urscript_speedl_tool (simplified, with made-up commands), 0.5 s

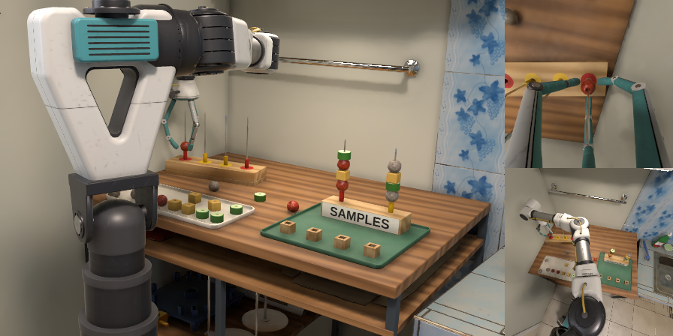R -196 417 1825, 0 100 0, -58 0 82, 41, tips 0 -27 199, 23 13 199, -24 13 199. Base. Camera 501, 1 26 97, 100 -2 0

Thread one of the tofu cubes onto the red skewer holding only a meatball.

speedl(in_tool([0.000, 0.001, -0.127, 0.00, 0.00, 0.00]), a=5)
rq_move(195)
set_thumb([0.000, 0.000, 0.000])
set_index([0.000, 0.000, 0.000])
set_middle([0.000, 0.002, 0.000])
set_base([0.000, 0.000, 0.000])
